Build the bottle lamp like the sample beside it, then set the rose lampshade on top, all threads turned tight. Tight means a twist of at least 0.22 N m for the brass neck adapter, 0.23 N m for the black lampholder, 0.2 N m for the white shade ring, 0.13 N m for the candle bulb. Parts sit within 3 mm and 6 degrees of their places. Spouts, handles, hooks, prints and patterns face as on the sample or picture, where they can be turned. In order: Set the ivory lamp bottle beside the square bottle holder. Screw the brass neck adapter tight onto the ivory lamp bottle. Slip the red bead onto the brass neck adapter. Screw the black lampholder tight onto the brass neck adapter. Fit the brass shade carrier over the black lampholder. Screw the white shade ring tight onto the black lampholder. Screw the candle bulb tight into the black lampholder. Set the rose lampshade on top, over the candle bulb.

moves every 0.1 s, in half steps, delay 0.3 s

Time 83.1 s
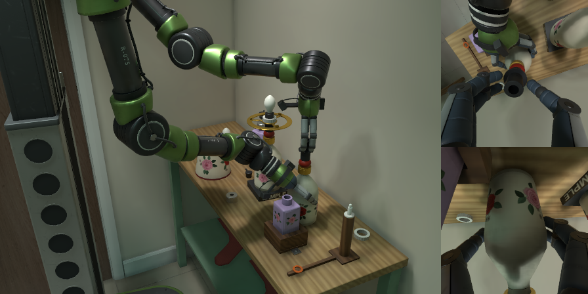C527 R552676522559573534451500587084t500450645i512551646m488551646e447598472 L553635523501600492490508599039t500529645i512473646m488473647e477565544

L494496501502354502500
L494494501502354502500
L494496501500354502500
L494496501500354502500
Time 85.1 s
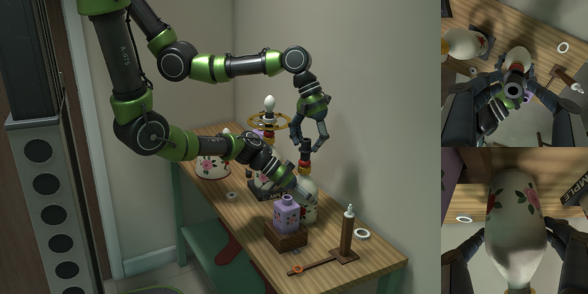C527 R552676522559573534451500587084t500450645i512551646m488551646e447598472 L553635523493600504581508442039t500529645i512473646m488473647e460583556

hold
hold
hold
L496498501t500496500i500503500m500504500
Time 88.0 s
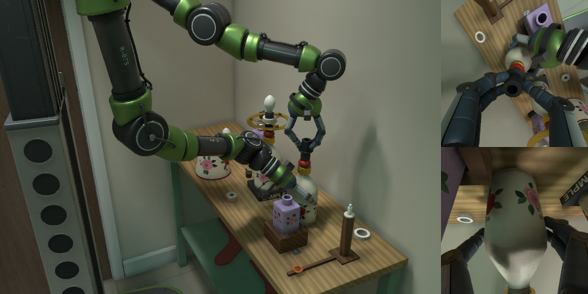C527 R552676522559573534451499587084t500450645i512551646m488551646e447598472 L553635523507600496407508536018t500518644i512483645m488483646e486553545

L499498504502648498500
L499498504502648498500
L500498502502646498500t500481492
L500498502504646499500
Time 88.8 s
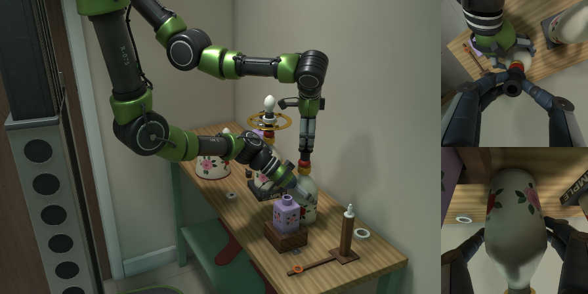C527 R552676522559573534451499587084t500450645i512551646m488551646e447598472 L553635523496600493547508588018t500518644i512483645m488483646e468575546

L498498500500646498500
L498498498501638496500
L498498500499602496500
hold
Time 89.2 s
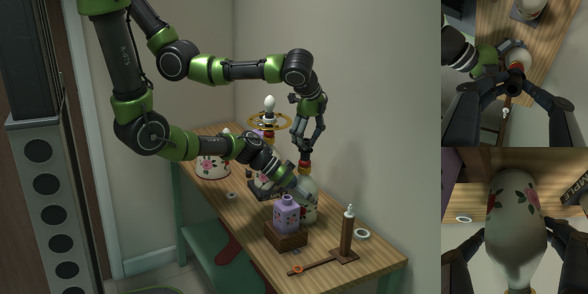C527 R552676522559573534451500587084t500450645i512551646m488551646e447598472 L553635523492600497592509538018t500518644i512483645m488483646e461582551

L498498500
Lt500484494i500511496m500514495
L496498501500502500500t500488496i500508497m500511496
hold
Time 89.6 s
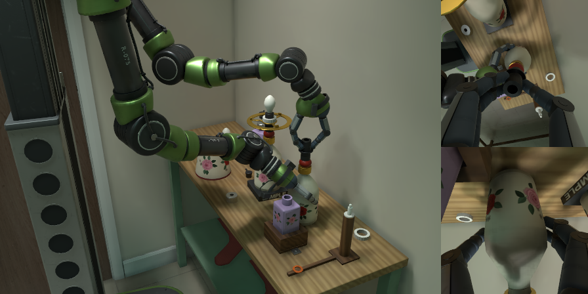C527 R552676522559573533451500587084t500450645i512551646m488551646e447598472 L554635522493600501599507485017t500518644i512483645m488483646e459584554

L496498501t500490497i500506498m500508497
Lt500496499i500502499m500503499
Lt500501500i500499500m500499500
Lt500502500i500498500m500498500
L496498501500494500500t500503500i500497500m500497500
L498498502500458500500t500503500i500496500m500496500
L498498502500416500500t500508500i500492500m500492500
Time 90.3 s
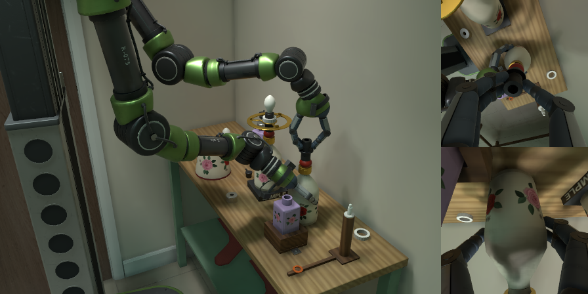C527 R552676522559573533451500587084t500450645i512551646m488551646e447598472 L554635522493600501599507484022t500521645i512482646m488482646e458584554

L498498502500384500500t500509500i500493501
L500498502500368498500t500505500m500494500
L499498504502362498500t500501501i500497501
L499498504502360498500
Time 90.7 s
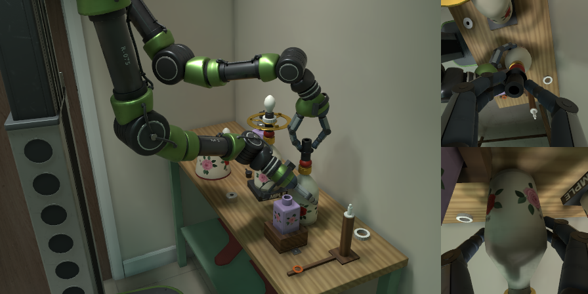C527 R552676522559573533451500587084t500450645i512551646m488551646e447598472 L553635523492600499598508518035t500528645i512476646m488475646e460582552

L498496502502358498500
L498496502502358498500
L496496501502358498500
L495496503502360500500
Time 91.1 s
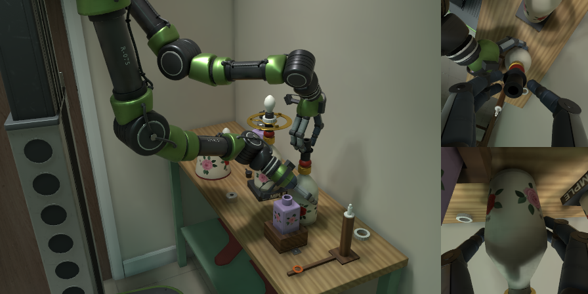C527 R552676522559573534451500587084t500450645i512551646m488551646e447598472 L553635523495600494559508580039t500529646i512473647m488472646e466576547

L495496503502360500500
L495496503502360500500
L494496501502360500500
L492496501502360500500
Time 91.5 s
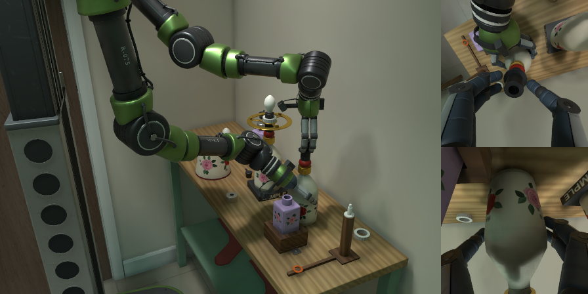C527 R552676522559573534451500587084t500450645i512551646m488551646e447598472 L553635523501600492487508599039t500529646i512473647m488472646e476566544

L492496501502358502500
L494496501500358502500
L494494501500358502500
L494496501500360500500
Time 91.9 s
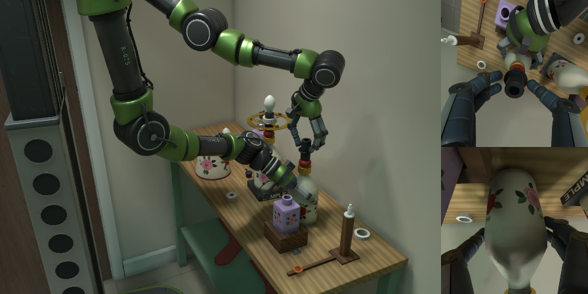C527 R552676522559573534451500587084t500450645i512551646m488551646e447598472 L553635522506600495422508563039t500529646i512473647m488472646e485554544

L494496499500360502500
L494496499500360502500
L494496499500358502500
L494498499498366502500
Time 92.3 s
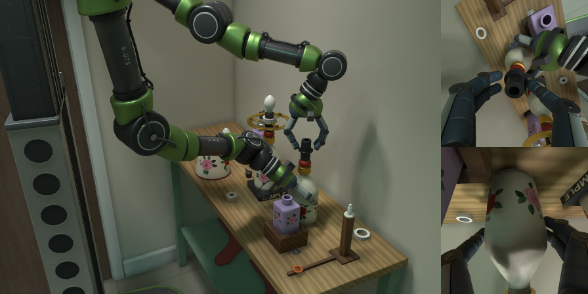C527 R552676522559573534451500587084t500450645i512551646m488551646e447598472 L553635522508600501401508491039t500529646i512473647m488472646e486555548

L494498499498402502500
L494496499498442502500
L496496499
hold
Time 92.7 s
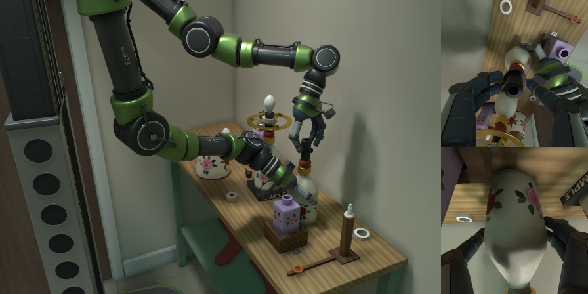C527 R552676522559573534451500587084t500450645i512551646m488551646e447598472 L553635522505600505431507428039t500529646i512473647m488472646e479566554

hold
hold
L496500501500502498500t500495500i500504500m500504500
Lt500487500i500512500m500511500
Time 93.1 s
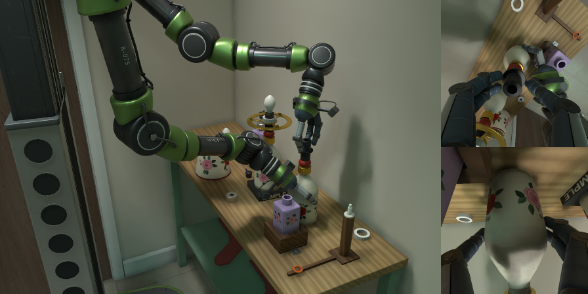C527 R552676522559573534451500587084t500450645i512551646m488551646e447598472 L553635522504600505439506421039t500529646i512473647m488472646e478568555

Li500512500m500511500
Lt500494500i500505500m500510500
Lt500499499m500505500
L498498502500508500500t500493497i500505498m500503499
L496498501500544500500t500484493i500513495m500509496
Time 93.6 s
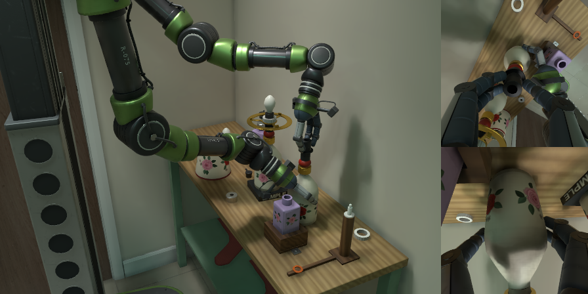C527 R552676522559573534451500587084t500450645i512551646m488551646e447598472 L553635522504600505438507421021t500519646i512481647m488481647e477568555

L495498503500588498500t500482493i500514495m500511496
L495498503500622498500t500482493i500514495m500511496
L495498505500640500500t500481492i500515495m500512496
L495498505502646502500t500479491i500517494m500514495
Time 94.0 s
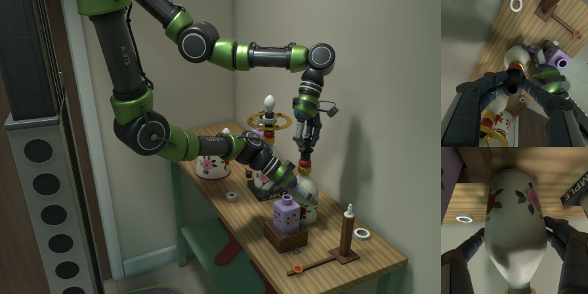C527 R552676522559573533451500587084t500450645i512551646m488551646e447598472 L553635522505600505430507429019t500518645i512482646m488482646e480566553

L495498505502650502500t500477490i500519493m500516494
L495498505502650502500t500475489i500520492m500517493
L495498503502650502500t500476489
L497498506502650500500
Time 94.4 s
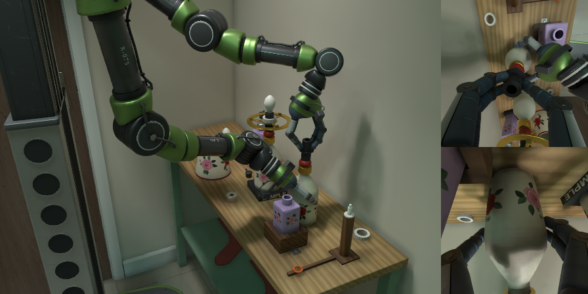C527 R552676521559573533451500587084t500450645i512551646m488551646e447598472 L553635523508600499400508505018t500517645i512482646m488482646e486555548

L497498504504650501500
L497498504504650501500
L497498504504650501500
L499498504504650501500
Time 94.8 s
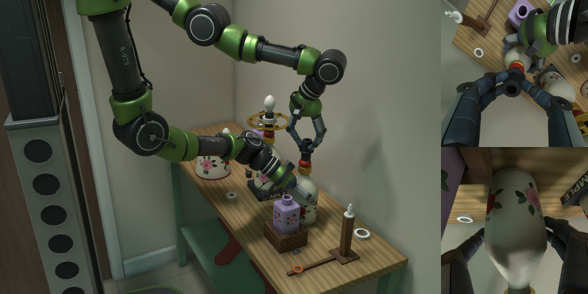C527 R552676521559573534451499587084t500450645i512551646m488551646e447598472 L553635523506600494428509568017t500517645i512482646m488482646e483558544

L500498502502650498500
L500498502502650498500
L500498502502650498500
L500498502502650498500
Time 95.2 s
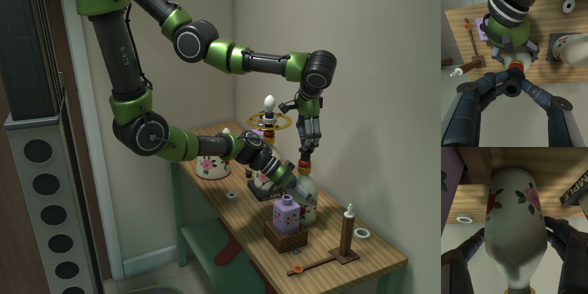C527 R552676522559573534451499587084t500450645i512551646m488551646e447598472 L553635523499600492510508599017t500517645i512482646m488482646e473569545

L500498500502646498500
L500496500503628496500
L498496500503602496500
L498496500501566496500
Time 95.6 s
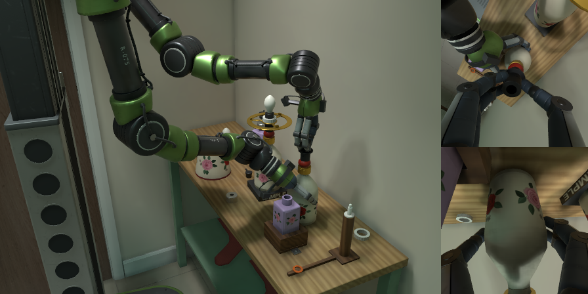C527 R552676522559573534451499587084t500450645i512551646m488551646e447598472 L553635523494600494572508568017t500517645i512482646m488482646e464579549

hold
Lt500477490
hold
hold
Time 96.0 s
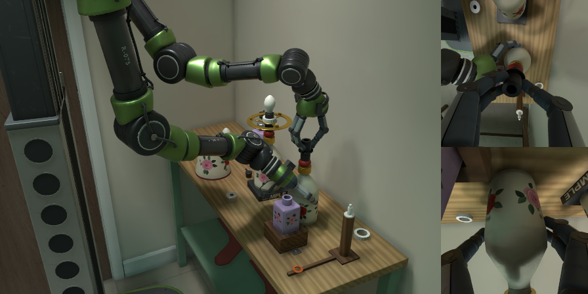C527 R552676522559573533451500587084t500450645i512551646m488551646e447598472 L554635523493600499598507521017t500517645i512482646m488483646e460582552

hold
hold
hold
L496496501t500478490i500519493m500516493
L494496501
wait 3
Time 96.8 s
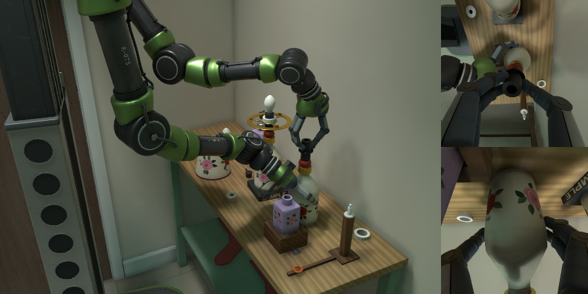C527 R552676522559573533451500587084t500450645i512551646m488551646e447598472 L554635523494600499598507519017t500517645i512482646m488483646e459583552

hold
Lt500489496i500510497m500508497
Lt500499500i500501500m500501500
Lt500502500i500499500m500499500
L498496502500502500500t500502500i500497500m500497500
Lt500503500i500496500m500496500
Lt500507500i500492500m500491500
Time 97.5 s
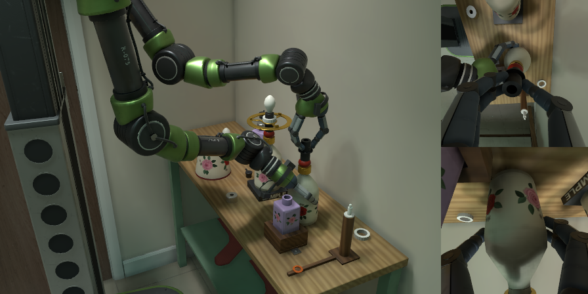C527 R552676522559573533451500587084t500450645i512551646m488551646e447598472 L553635523494600499598506519020t500519646i512481647m488482646e459583552

Lt500509499m500491500
L496498501500494500500m500494501
L496500501500454500500t500503500
L496500501500410500500
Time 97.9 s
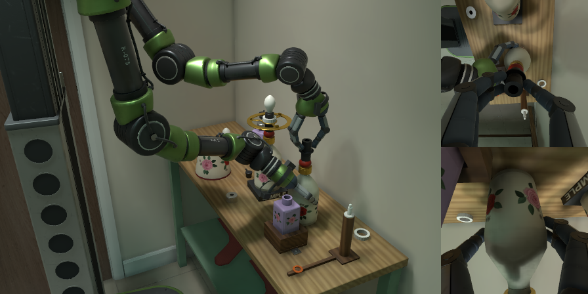C527 R552676522559573533451500587084t500450645i512551646m488551646e447598472 L554635523493600499598507518034t500526646i512475647m488475646e459583552

L498498502500374500500i500499500
L498498502500358498500
L498496502502352498500
L498496502502358498500
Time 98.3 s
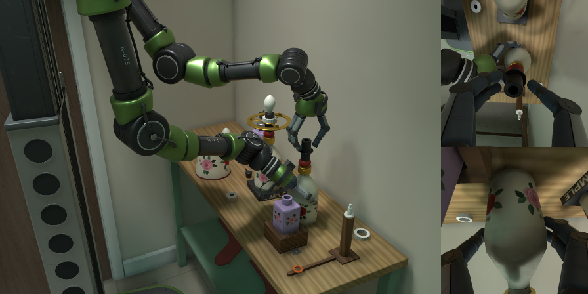C527 R552676522559573533451500587084t500450645i512551646m488551646e447598472 L553635523493600496589508544040t500529645i512473647m488472647e462580550

L497496504502396498500
L497496504502440498500
hold
hold
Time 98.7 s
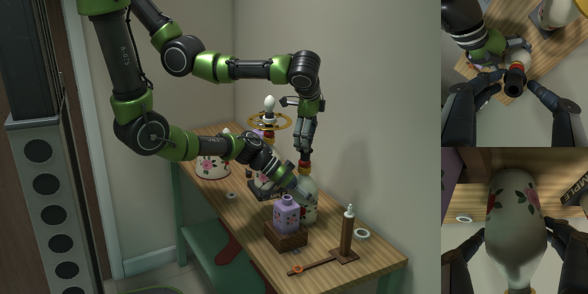C527 R552676522559573534451500587084t500450645i512551646m488551646e447598472 L553635523498600493533508594040t500529646i512472647m488472647e470572545

hold
hold
L498498500500500502500t500496500i500505500m500505500
Lt500488500i500513500m500513500
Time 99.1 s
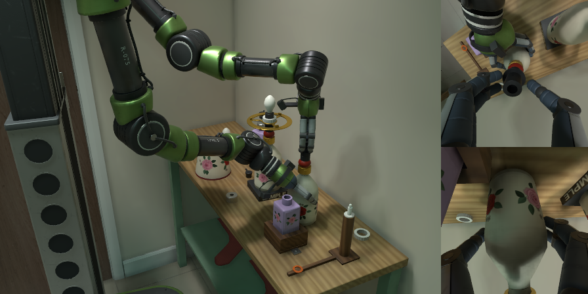C527 R552676522559573534451500587084t500450645i512551646m488551646e447598472 L553635523500600493516506599040t500529646i512472647m488472647e471571545

Lt500488500
Lt500496499i500503499m500504499
Lt500489496i500509497m500509497
L496500499500506500500t500482492i500515494m500514494
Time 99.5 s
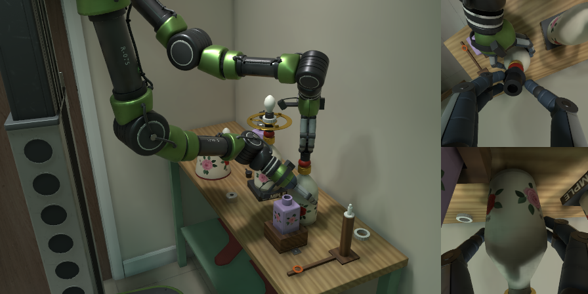C527 R552676522559573534451500587084t500450645i512551646m488551646e447598472 L553635523499600493516507599021t500520646i512481647m488482647e472570545

L498498500500536500500t500477490i500519493m500519493
L498498500500564500500t500477489i500519492m500519492
L498498500500562500500t500476489i500520492m500519492
hold
L496498501t500477489
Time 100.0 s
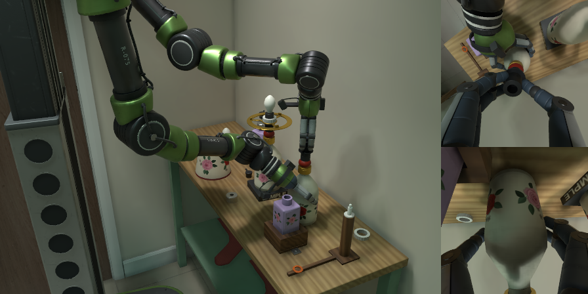C527 R552676522559573534451500587084t500450645i512551646m488551646e447598472 L553635523498600493524507597017t500518644i512483646m488484646e470572545

Li500521491
hold
hold
L496498501500532500500
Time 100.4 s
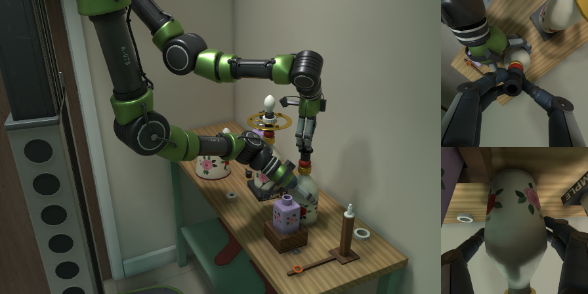C527 R552676522559573533451500587084t500450645i512551646m488551646e447598472 L553635523496600494545507589017t500517644i512482646m488484646e468574546

L498498502500558500500
L498498502500558500500
hold
hold
